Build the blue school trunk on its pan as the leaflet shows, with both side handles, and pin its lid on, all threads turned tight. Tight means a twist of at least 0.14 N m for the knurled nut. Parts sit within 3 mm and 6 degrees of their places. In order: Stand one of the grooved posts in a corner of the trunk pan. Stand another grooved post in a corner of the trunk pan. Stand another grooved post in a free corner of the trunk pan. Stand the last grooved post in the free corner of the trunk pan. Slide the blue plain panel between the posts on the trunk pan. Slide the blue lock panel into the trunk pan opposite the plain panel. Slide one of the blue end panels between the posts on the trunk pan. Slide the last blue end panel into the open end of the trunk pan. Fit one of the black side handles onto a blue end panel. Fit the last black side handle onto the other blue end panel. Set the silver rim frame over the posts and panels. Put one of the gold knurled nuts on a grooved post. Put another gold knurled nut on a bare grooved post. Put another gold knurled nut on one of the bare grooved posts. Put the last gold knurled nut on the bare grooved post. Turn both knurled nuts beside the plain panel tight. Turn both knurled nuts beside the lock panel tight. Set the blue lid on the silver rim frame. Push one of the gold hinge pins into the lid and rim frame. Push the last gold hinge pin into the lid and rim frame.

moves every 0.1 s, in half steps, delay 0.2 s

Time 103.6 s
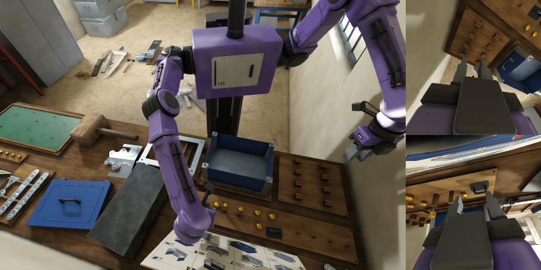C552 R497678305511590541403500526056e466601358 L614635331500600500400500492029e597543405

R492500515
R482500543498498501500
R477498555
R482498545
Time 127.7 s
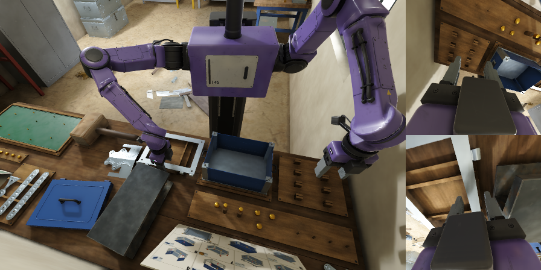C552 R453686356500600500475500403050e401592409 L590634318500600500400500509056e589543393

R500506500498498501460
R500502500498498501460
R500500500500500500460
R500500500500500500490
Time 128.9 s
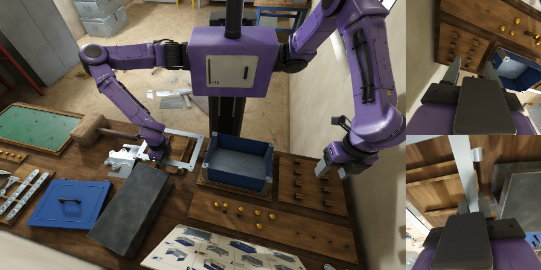C552 R453678356500600499475499403024e400591412 L590634318500600500400500509056e589543393

R582392475e546430452
R622418463e576422414
R648444457e598428397
R661464453e613442390
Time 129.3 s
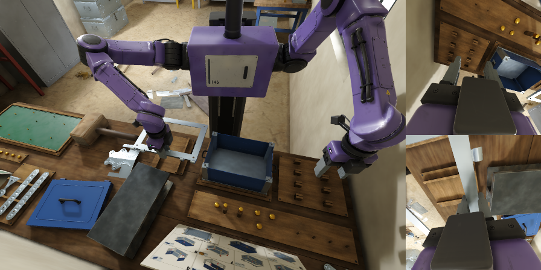C552 R459659354500600499475499403024e401583413 L590634318500600500400500509056e589543393

R665478452e622458394
R668488453e630472400
R669496452e636488406
R669504452e641502415
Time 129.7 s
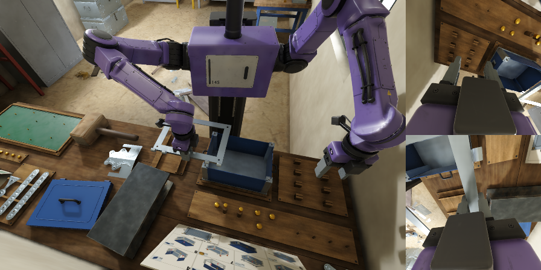C552 R484653346499600500475500403024e418572396 L590634318500600500400500509056e589543393

R669514450e644516423
R659536453e642534431
R642552459e631546443
R601548473
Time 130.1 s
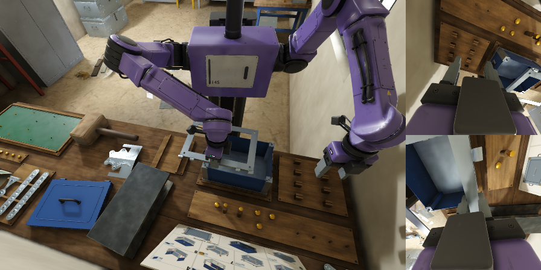C552 R510654339499600500475500403024e440571382 L590634318500600500400500509056e589543393

hold
R522512495
R504502499
hold
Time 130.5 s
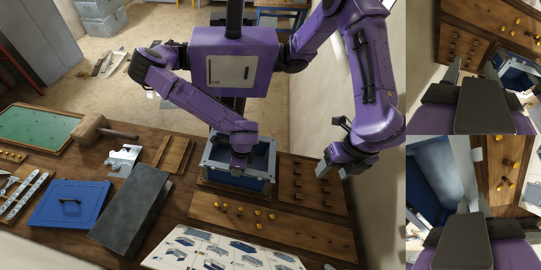C552 R526660335499600500475500403024e458577375 L591635317500600500400500509056e589543393

hold
R500508500502500499500
R500514500
R498518501
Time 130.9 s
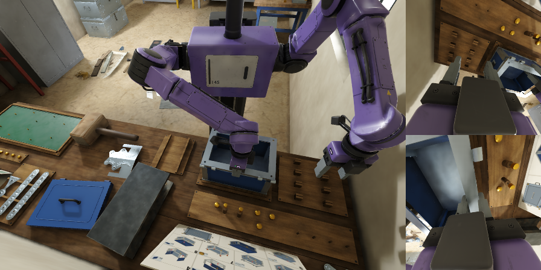C552 R526661335500600499475499403024e458577375 L590634318500600500400500509056e589543393

R498514501
R500512500
R500510500502500499500
hold
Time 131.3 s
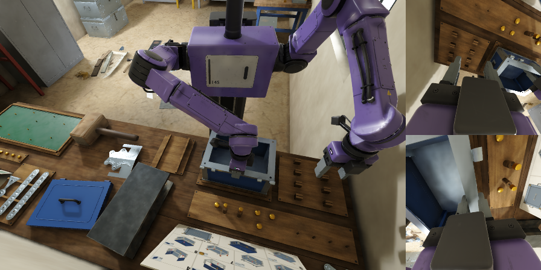C552 R526663334500600500475500403024e458578374 L590634318500600500400500509056e589543393

hold
hold
hold
R501504502
R501508502
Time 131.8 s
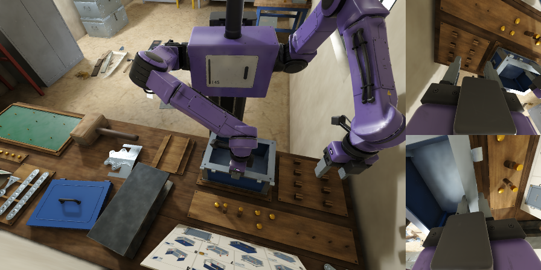C552 R526665334500600500475500403024e459579374 L590634318500600500400500509056e589543393

R501512502
R500512500
R500510500
hold
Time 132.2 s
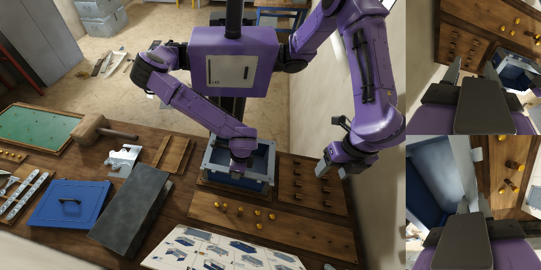C552 R526666335500600501475501403024e459580374 L590634318500600500400500509056e589543393

hold
hold
R498504501500500500526
hold
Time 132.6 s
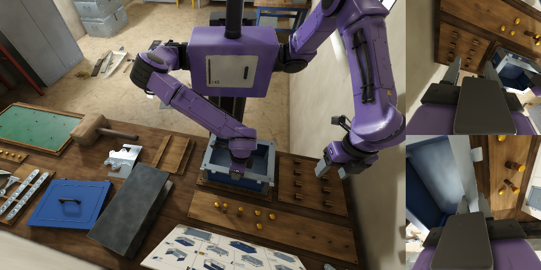C552 R526667334500600500475500403024e459580374 L590634318500600500400500509056e589543393

R500502500
hold
R500486500
R500464500
R488440487500504500500e486478510
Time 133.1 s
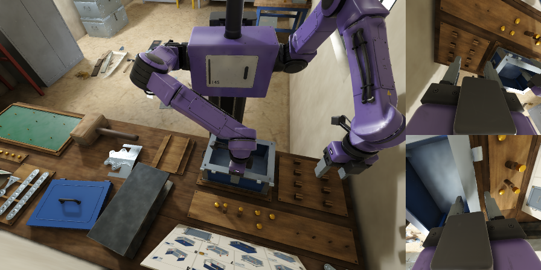C552 R526667334500600500475500403050e459580374 L590634318500600500400500509056e589543393

R469426466500512500500e478478511
R446444439500516500500
R429486419500518500500
R424538415500516500483
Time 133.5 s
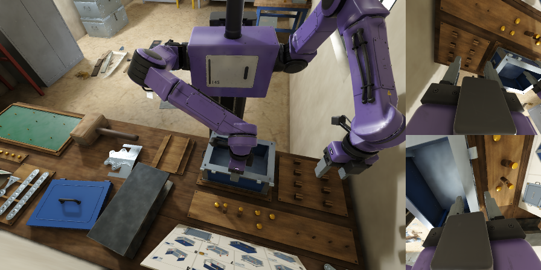C552 R525661334500600500474500403050e457577375 L591634318500600500400500509056e589543393

R430582421501516502500
R445610437501514502500e499574477
R462630457500512500500e506580477
R475616474498508501500e507572481
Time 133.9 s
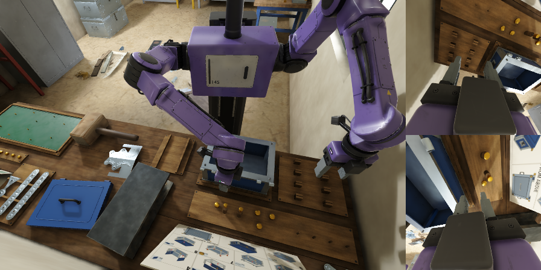C552 R514661320500600500464500407033e454581374 L590634318500600500400500509056e589543393

R488578487
R496538495
hold
hold
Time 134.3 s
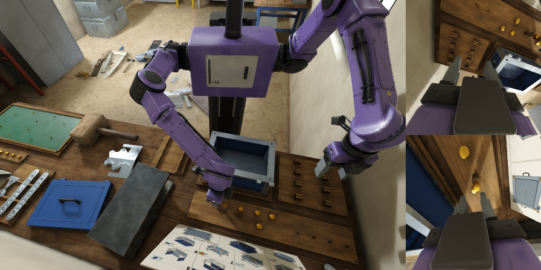C552 R509678314500600501459501409033e455593371 L590634318500600500400500509056e589543393

hold
R498518499
R495536497
R496550499
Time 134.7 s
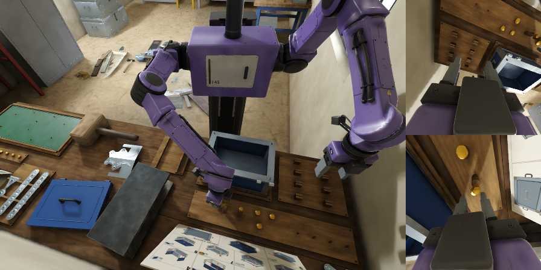C552 R509681314500600500459500409033e456593370 L590634318500600500400500509056e589543393

R498552499
R500542500
R500528500
hold
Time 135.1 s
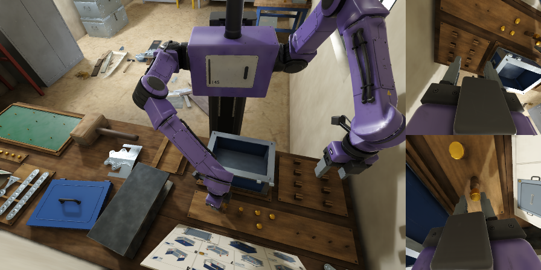C552 R508687314500600500459500409033e457597370 L590634318500600500400500509056e589543393

hold
hold
R500500500500500500467
hold
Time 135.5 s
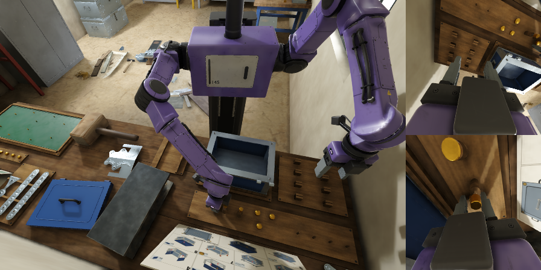C552 R508691314500600500459500409033e457599369 L590634318500600500400500509056e589543393

hold
hold
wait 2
R500480500
R501456502500502500500
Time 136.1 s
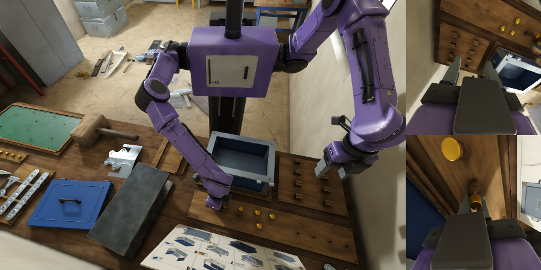C552 R508691314500600500459500409018e457599369 L590634318500600500400500509056e589543393

R499408504500506500500e480446510
R500366513500512500500e474420518
R500338527500518500500e467402529
R499330546502520499500e464390540
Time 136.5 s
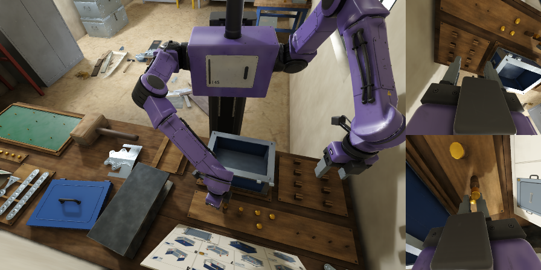C552 R508683314500600500457500410018e456595370 L590634318500600500400500509056e589543393

R499338573502524499500e459388550
R499350599502526501500e456388562
R499376628502528501500
R499402649502528501500
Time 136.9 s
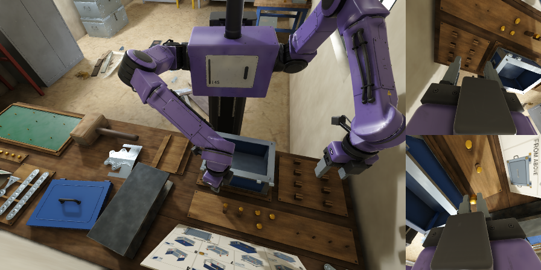C552 R508660320500600499449499414018e450579375 L590634318500600500400500509056e589543393

R498436666502530501500e452412584
R499466676502532501500e458426582
R499496680502534499500e465440578
R498524678504536499500e479448569
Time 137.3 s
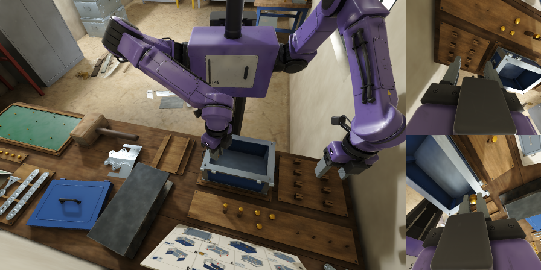C552 R508642344500600499435499424018e442562388 L590634318500600500400500509056e589543393

R498558666504542499500e499458551
R498580645504544499500e520466532
R497570601502534501500e523478514
R497542557502520499500e516488505
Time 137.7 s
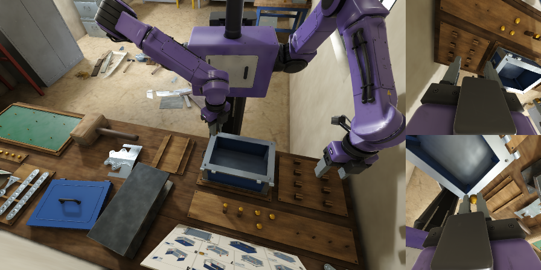C552 R508644368500600499423499437018e438553399 L590634318500600500400500509056e589543393

Re507496502
hold
hold
R500500500
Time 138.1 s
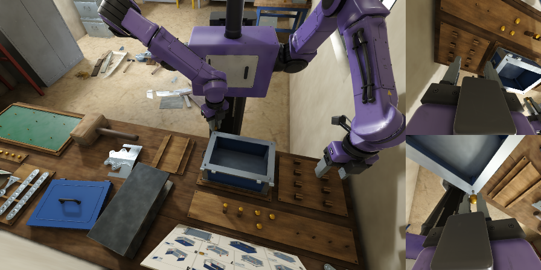C552 R507653381500600500414500449018e441550401 L591634318500600500400500509056e589543393

R502508499
R500520500
R501530502
R501530502
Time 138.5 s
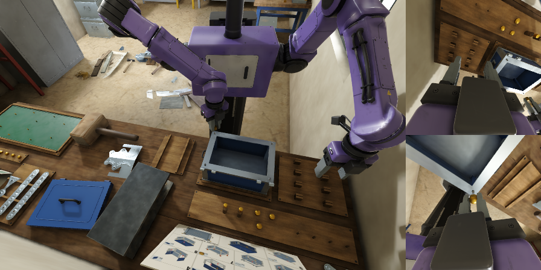C552 R507654381500600500414500449018e441550401 L590634318500600500400500509056e589543393

R500526500
R500522500
R500516500
R501510502
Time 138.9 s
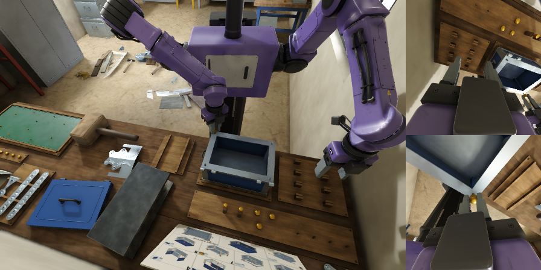C552 R507658381500600500414500449018e444550399 L590634318500600500400500509056e589543393

hold
hold
R500500500
hold
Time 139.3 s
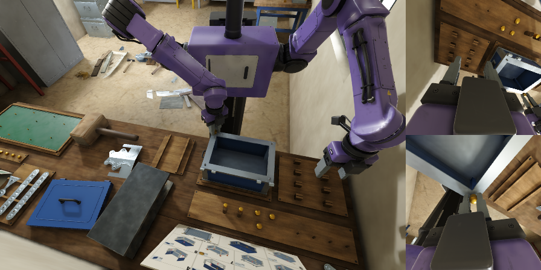C552 R507660381500600500414500449018e445551398 L590634318500600500400500509056e589543393

hold
R500502500
R500506500500506500500
R500506500500538500500e517490507
R500504500500574500500
R500504500501604502500e547466530
R500504500501618502500
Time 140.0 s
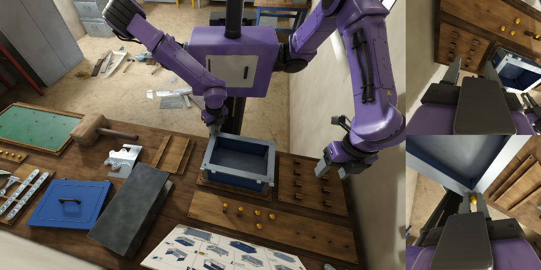C552 R507660381500600500413500451018e446550398 L590634318500600500400500509056e589543393

R500504500500622500500
R500504500500618500500
R500504500500586500500e544478528
R500504500500550500500
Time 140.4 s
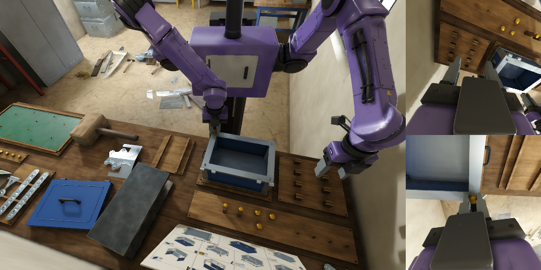C552 R507660381500600500400500502018e453545403 L590634318500600500400500509056e589543393

hold
hold
hold
hold
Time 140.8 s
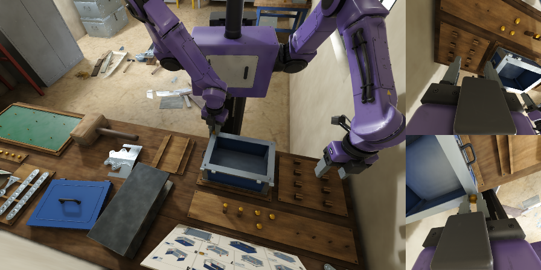C552 R507660381500600500411500545018e458542407 L590634318500600500400500509056e589543393

R500504500500500500515
hold
hold
hold
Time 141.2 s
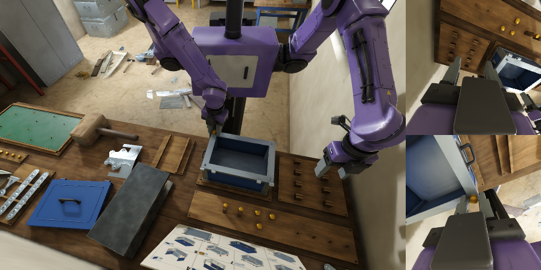C552 R507661381500600500411500546033e459542407 L590634318500600500400500509056e589543393

R500490500
R500476500
R484454488500496500500
R457434467500486500500
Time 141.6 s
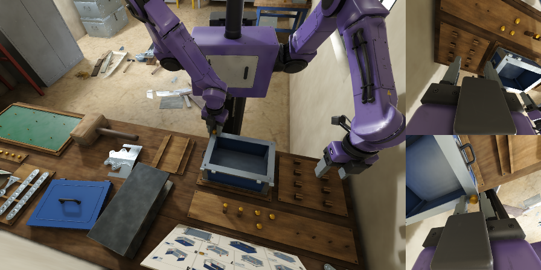C552 R507660381500600500411500546033e459542407 L590634318500600500400500509056e589543394

R424426444500480500500e392510529
R400432426500478500500e382520526
R384444414501480502500e389530521
R376454410501484502500e403534517
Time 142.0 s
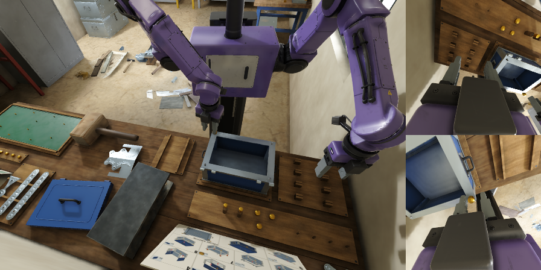C552 R501650376501600500408501540033e449542411 L591634318500600500400500509056e589543393

R376462408501486502500e414538514
R374466409499486502500e425538508
R373470407499486502500e436540503
R371472406499484502500e447540497
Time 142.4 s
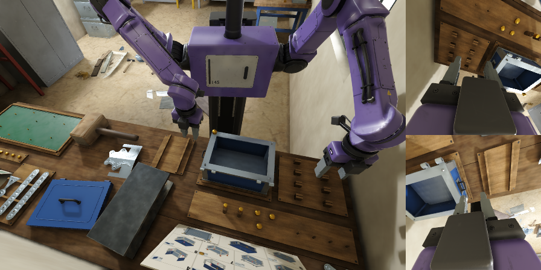C552 R482643362501600500405501531033e432547414 L590634318500600500400500509056e589543393

R371474406501484502500e455540491
R371476406501484502500e464540484
R371476406501482502500e470540478
R373478407499476502500e474542470
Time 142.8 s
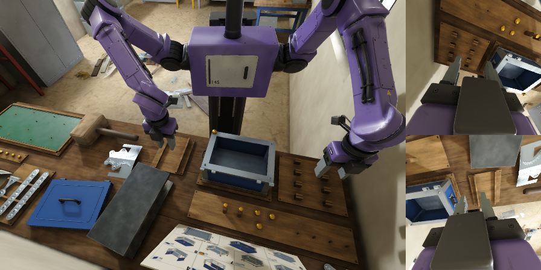C552 R465638348501600500403501524033e422553414 L590634318500600500400500509056e589543393

R393484424499476502500
R430490450
hold
hold
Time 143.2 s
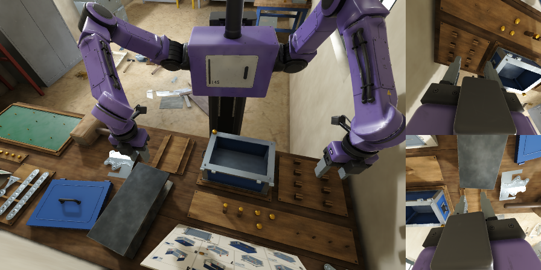C552 R444635333501600501401501511033e417560410 L590634318500600500400500509056e589543393

hold
hold
hold
Le517500501
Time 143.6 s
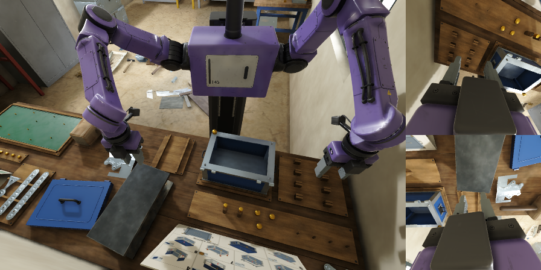C552 R441634331500600500400500509033e417561409 L591634318500600500400500509056e589543393

Le538502501
R500500500 Le559506501
Le563508502
hold
hold
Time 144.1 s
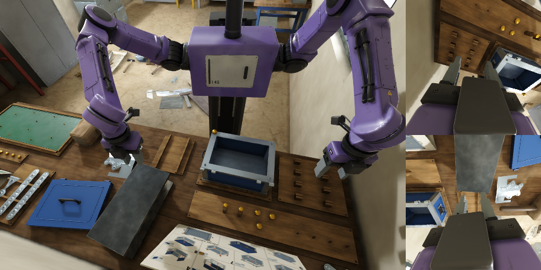C552 R441634331500600500400500509033e417561409 L590634318500600500400500509056e593544393

hold
hold
hold
hold
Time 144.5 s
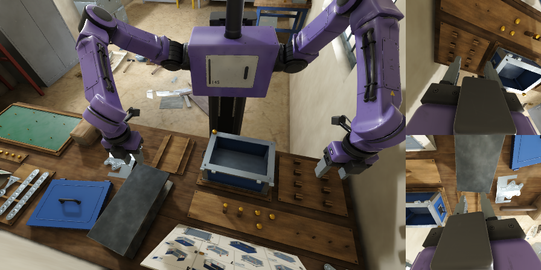C552 R441634331500600500400500509033e417561409 L590634318500600500400500508056e599544394

L455524491500506500477
L409548482500512500500
L369572475500514500500
L355584471500514500500
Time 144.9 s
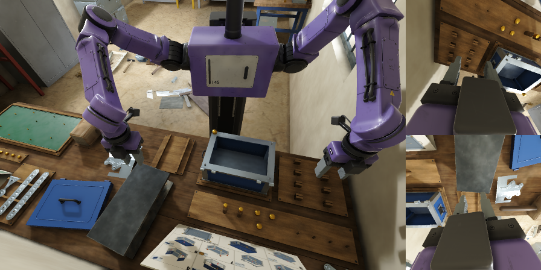C552 R441634331500600500400500509033e417561409 L590634318500600500400500509055e598545393

L358596472498512501500
L365606474499510502500
L376618477499510502500
L387630480499510502500
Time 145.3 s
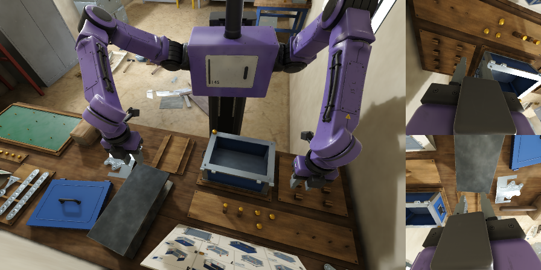C552 R441635331500600500400500509033e417561409 L569647313501600501401501517033e587551383

L409644484498510501500
L432646489498510501500
L460610493
L480564498
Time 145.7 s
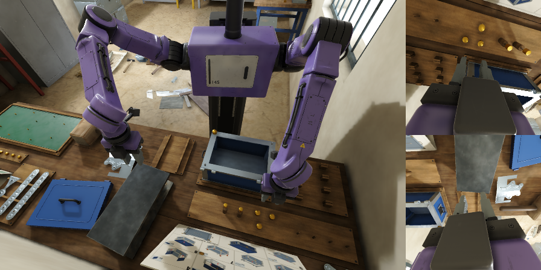C552 R441634331500600500400500509033e417561409 L550667309500600501402500522033e575563373

hold
hold
hold
hold
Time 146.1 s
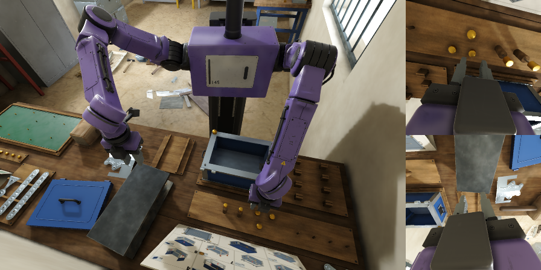C552 R441634331500600500400500509033e417561409 L545681308500600500403500525033e571572368

R500500500 L506506492
L509514487
L509524487
L506534492
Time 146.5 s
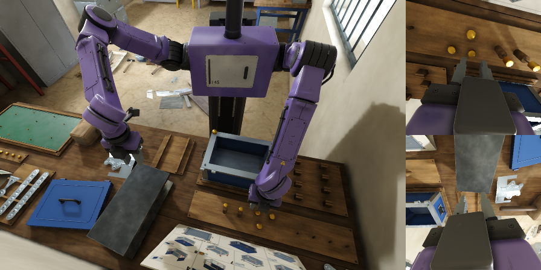C552 R441634331500600500400500509033e417561409 L545681308500600500403500525033e571573368

L503542495
L500546500
L500538500
L500526500
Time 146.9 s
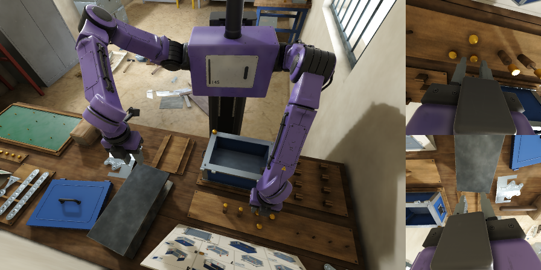C552 R441634331500600500400500509033e417561409 L546686307500600500403500525033e571577366

hold
hold
hold
L500500500500500500467
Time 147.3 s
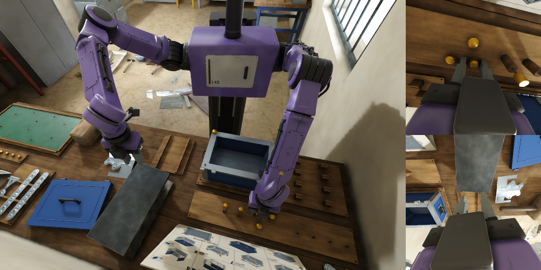C552 R441634331500600500400500509033e417561409 L546691306500600500403500525033e570580365

hold
hold
hold
hold
